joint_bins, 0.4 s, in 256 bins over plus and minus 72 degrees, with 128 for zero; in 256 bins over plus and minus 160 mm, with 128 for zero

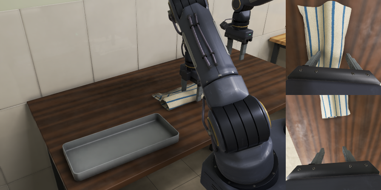R joints -13 35 -22 83 -9 62 -94, 526 -263 140, 0 0 -100, 100 6 0, 60. L joints -23 57 4 83 -28 52 -42, 502 -14 27, 1 0 -100, -100 -6 -1, 84. Torso joints 502. Base. Camera -273 611 603, 77 -39 -51, -47 -88 -3

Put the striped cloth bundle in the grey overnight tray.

128 128 128 128 128 128 128 139 128 128 128 128 128 128 128 101 128 128 128 128
